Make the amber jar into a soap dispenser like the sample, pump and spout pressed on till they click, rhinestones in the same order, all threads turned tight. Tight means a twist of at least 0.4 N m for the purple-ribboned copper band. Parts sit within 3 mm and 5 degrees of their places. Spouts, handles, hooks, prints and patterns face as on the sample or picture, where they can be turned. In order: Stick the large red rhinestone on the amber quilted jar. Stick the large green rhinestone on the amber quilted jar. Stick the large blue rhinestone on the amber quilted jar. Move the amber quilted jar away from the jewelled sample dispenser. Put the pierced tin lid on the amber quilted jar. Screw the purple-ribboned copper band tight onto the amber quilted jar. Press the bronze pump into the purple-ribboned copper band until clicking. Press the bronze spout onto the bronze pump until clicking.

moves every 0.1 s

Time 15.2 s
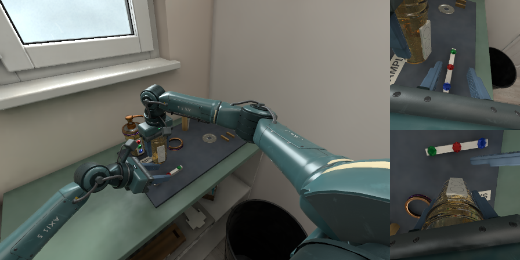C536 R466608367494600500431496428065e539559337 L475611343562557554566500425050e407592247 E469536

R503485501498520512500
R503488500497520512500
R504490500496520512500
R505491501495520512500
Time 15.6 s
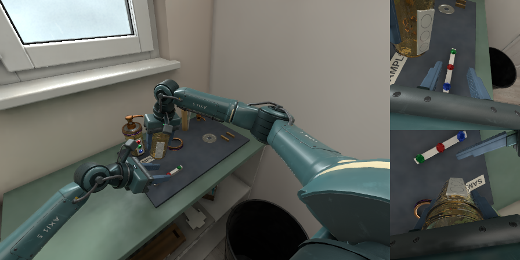C536 R468602367475597501414478455065e550561337 L475611343562557554566500425050e407592247 E469536

R505492502494520512500
R506492502493520512500 L501501501500500500480
R507493501492519512500 L503503504
R508494502492519512500 L505506508
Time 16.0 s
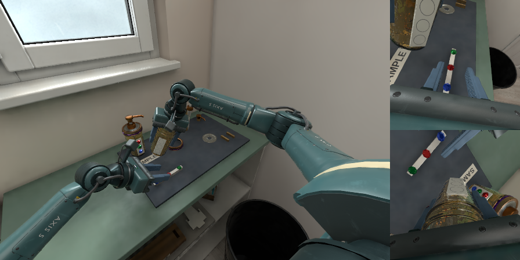C536 R470599368460592502410461481065e560564335 L475612344562557554566500425043e408592248 E469536

R508495502491519512500 L506509511
R508495502490518513500 L506511511
R509496502490517513500 L505510508
R509497502489517512500 L504509505
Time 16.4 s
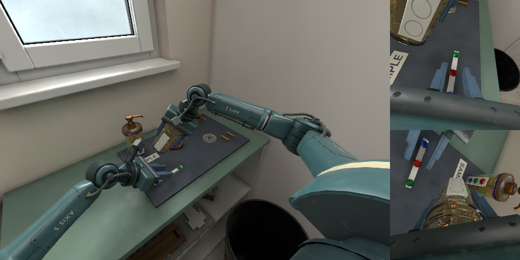C536 R474597369442582504420443516065e571567331 L478616348562557554566500425030e412593250 E469536

R509498501488516512500 L502507502
R509499501487516513500 L500505500500500500470
R510500502486515513500
R510500502486515512500
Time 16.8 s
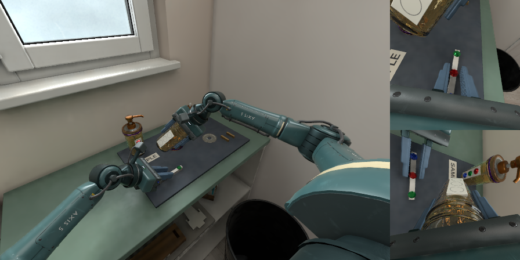C536 R478597370429570504439435545065e580569327 L478618349562557554566500425017e413593251 E469536

R509500502485514512500 L500500500
R509500502485513513500
R509501503484513513500
R510502502484512513500
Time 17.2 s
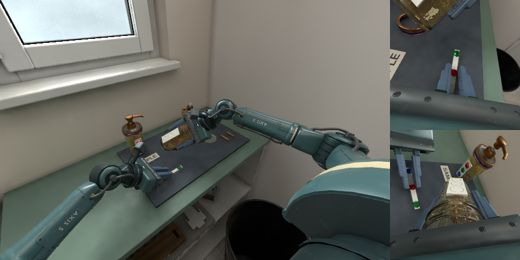C536 R482597371418556505463439570065e587571322 L478618349562557554566500425015e413593251 E469536

R509503502483511513500
R509503502483510512500
R509503502482509512500
R509503502482509513500 L500498501
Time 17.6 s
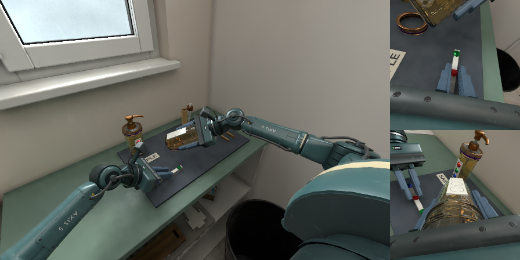C536 R486599372409541506485455588065e591574317 L478618349562557554566500425015e413593251 E469536

R508504502482508513500 L502488503
R508504501481507513500 L506475506
R508504501480506513500 L511466510
R508505501480505513500 L514461513
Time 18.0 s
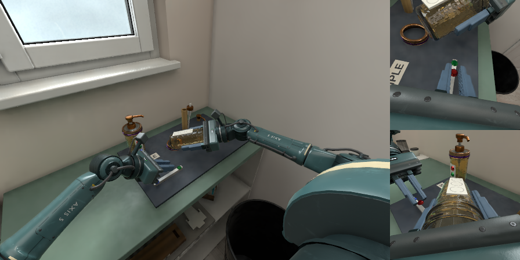C536 R489600372403524506502481598065e592580312 L481609351562557554566500425015e414589255 E469536

R507506501481504513500 L518459517
R506506502481504513500 L520460520
R505505501482503512500 L520465520
R504505500485501510500 L518472517
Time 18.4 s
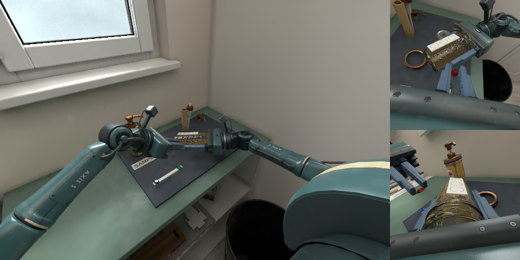C536 R492603373400507507508510599065e590587308 L489592359562558553565500424015e420579265 E469536

R502504500490501507500 L514481513
R501502500494501504500 L509489509
R501501500497500502500 L505495504
R500500500 L501498501
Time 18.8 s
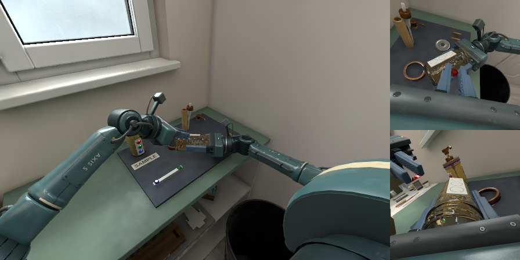C536 R493604373400500507507522597065e589590307 L493587363562557553566500424015e424575270 E469536

hold
R499499500500500500500 L500500500
hold
R500499500504500500500
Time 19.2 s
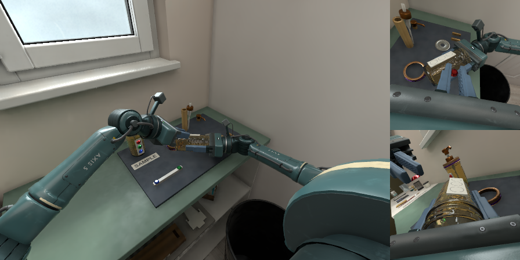C536 R493604373400500507507521597065e589590307 L493587363562557554566500424015e424575270 E469536

R500499500508500499500
R500498500511500499500
R500498500513500499500
R500498500515499499500
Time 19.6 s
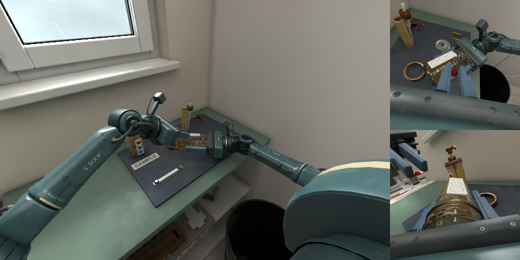C536 R493603373400500507507504600065e589590307 L493587363562557554566500424015e424575270 E469536

R500497500515499499500
R500497500515500499500
R499498499515500499500
R499499500514500499500
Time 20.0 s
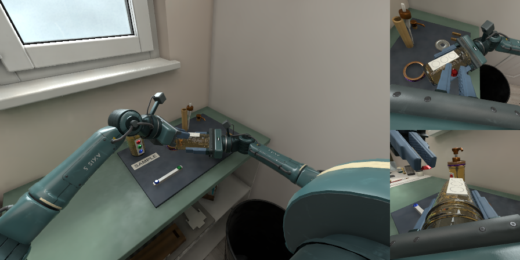C536 R493603373400500507507484598065e588592306 L493587363562557554566500424015e424575270 E469536

R500498500512500499500
R500498500508500499500
R500499500505500500500
hold
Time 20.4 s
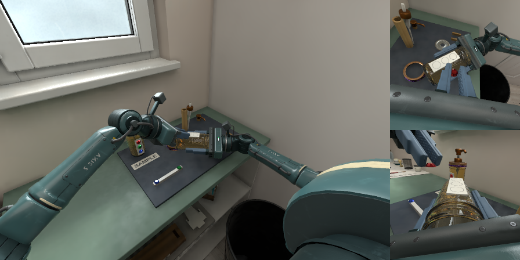C536 R493602373400500507507471595065e587593305 L493587363562557554566500424015e424575270 E469536

hold
hold
L502501503
L505502507
L508503510
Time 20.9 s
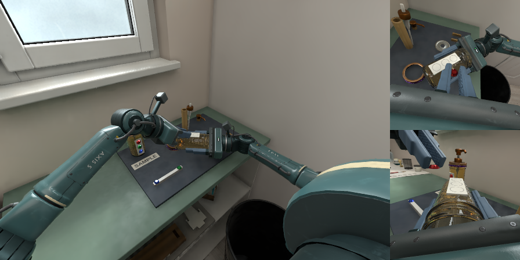C536 R493602373400500507507471595065e587593305 L495587365562557553565500424015e426574270 E469536

L509504511
L509504510
L507503509
L505502507
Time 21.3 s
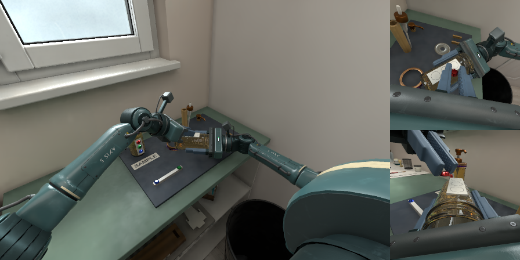C536 R493602373400500507507471595065e587593305 L498589369562557553565500424014e432572273 E469536

L503501505501500500500
hold
hold
hold
L503501502
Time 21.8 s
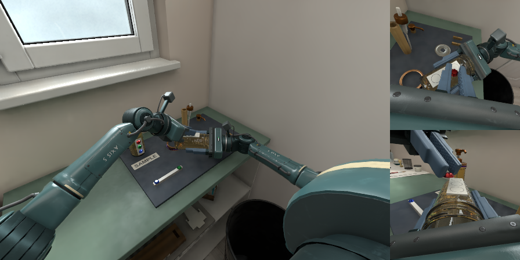C536 R493602373400500507507471595065e587593305 L499589370562557554565500424014e433572273 E469536

L507503505500499500500
L509504506
L507505506500498500500
L505504505
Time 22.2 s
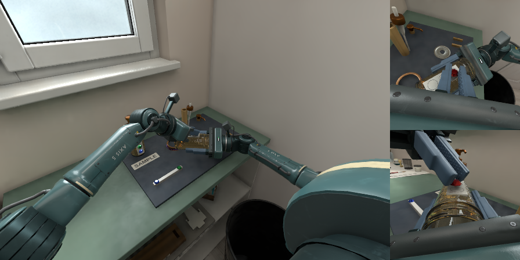C536 R493602373400500507507471595065e587593305 L502591373561557555567500426014e437571275 E469536

L503504504
L502504502
L501503500500500500512
hold
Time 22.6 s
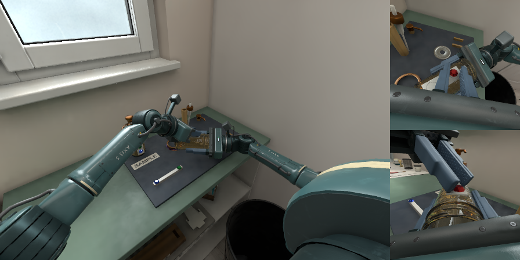C536 R493602373400500507507471595065e587593305 L503592374561557555567500426024e439571275 E469536

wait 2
L500500500
L500498501
L499495501
L498493502
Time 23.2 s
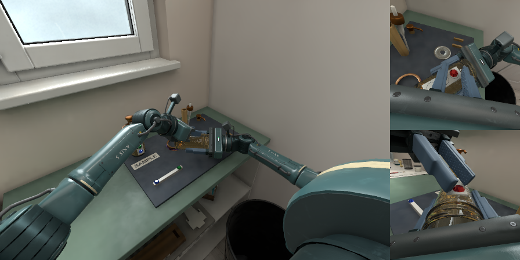C536 R493602373400500507507471595065e587593305 L503592374561557555567500426026e439570275 E469536

L496493504
L495496506
L494498506
L495499505
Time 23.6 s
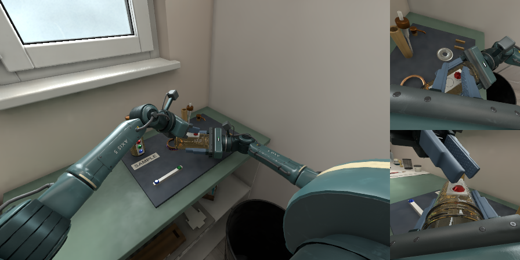C536 R493602373400500507507471595065e587593305 L501590376561557555567500426026e440568276 E469536

L497500503
L499502501
L500504500
L500506500
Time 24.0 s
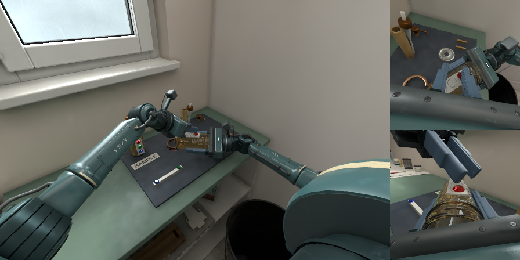C536 R493602373400500507507471595065e587593305 L500590377561557555567500426026e440567276 E469536

L500506500
L500505500
L500505500
R500497500501500500500
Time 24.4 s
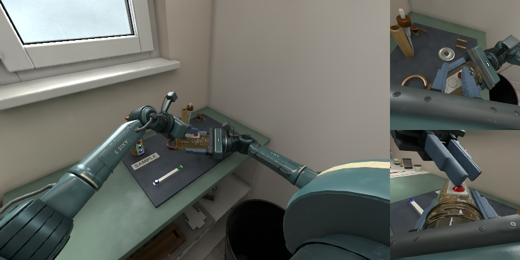C536 R493603373400500507507471595065e587593305 L500592377561556555567500426026e441568276 E469536

hold
hold
L498492499499500501508
L498478499
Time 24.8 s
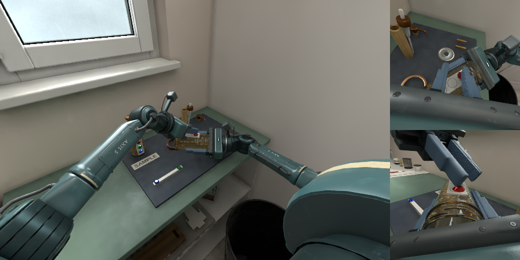C536 R493602373400500507507470595065e587593305 L500591377561557555567499426030e440568276 E469536

L499464498
L499456497
L496452495
L494453492e490482503
